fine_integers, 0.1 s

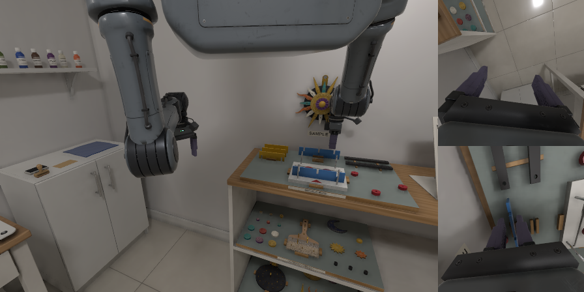R 513 -519 88, 0 0 -100, -86 51 0, 24. L 359 200 148, 0 0 -100, -50 87 0, 94. Base. Camera -425 118 456, 94 -8 -33, -9 -99 -4
51284,-51939,8775,15516,-27285,-64,2428,35924,20018,14807,8088,-30320,3,9400,0,0,0

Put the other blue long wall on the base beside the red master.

51340,-51860,7075,15559,-27289,-77,2428,35927,20028,14813,8089,-30321,3,9400,4,9,0
